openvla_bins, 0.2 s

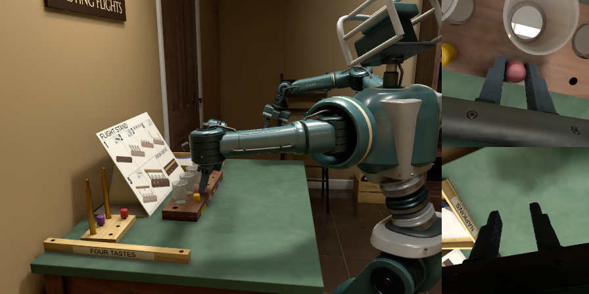R 214 -55 1617, -27 91 30, 93 33 -18, 35. L -61 138 1246, -22 93 29, 17 -25 95, 25. Base. Camera 488, -3 -97 -25

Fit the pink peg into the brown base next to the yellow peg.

128 128 128 128 128 128 81 128 128 128 128 128 128 80 128 128 128
